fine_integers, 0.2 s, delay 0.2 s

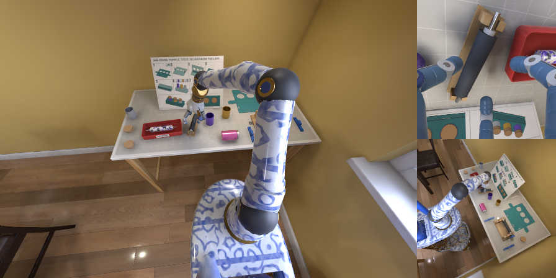R 559 191 75, 8 28 -96, 31 91 29, 64, tips 0 -40 147, 35 20 146, -35 20 146. Base. Camera 12 144 644, 58 -5 -82, -9 -100 0
55877,19124,7543,5070,30302,4476,6413,0,-4013,14668,3471,1999,14623,-3476,1980,14633,0,0,0

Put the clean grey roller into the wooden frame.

55980,17942,7525,3964,30363,4772,6426,0,-4012,14597,3490,2006,14623,-3495,1991,14633,16,-12,0
